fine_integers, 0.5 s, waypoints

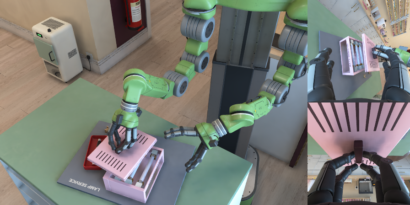R 611 -366 187, 50 -13 -86, 26 97 0, 11, tips 18 -13 145, 18 14 146, -18 10 147, -18 -10 147. L 581 -148 201, 51 -75 -42, -21 -58 78, 126, tips 18 74 147, 18 -74 147, -18 -74 147, -18 74 147. Base. Camera 1236 15 1077, -68 -26 -69, -31 95 -4
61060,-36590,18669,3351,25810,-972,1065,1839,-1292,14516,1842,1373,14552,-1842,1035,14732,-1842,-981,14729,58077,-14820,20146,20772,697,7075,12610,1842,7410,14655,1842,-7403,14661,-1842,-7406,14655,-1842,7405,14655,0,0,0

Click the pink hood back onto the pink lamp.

62071,-31916,15631,811,25984,-226,0,1842,2176,12140,1842,-3423,10663,-1842,-3971,10230,-1842,4009,10230,58071,-14797,20154,20769,695,7075,12610,1842,7402,14656,1842,-7483,14667,-1842,-7410,14652,-1842,7410,14652,7,7,1
